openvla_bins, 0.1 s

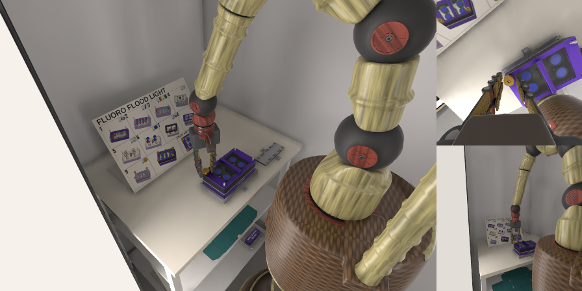R -44 81 936, 0 75 66, 95 -21 24, 33. Base. Camera 775, 0 -75 -66

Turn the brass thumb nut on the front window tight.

128 128 128 128 94 99 64 128 128 128
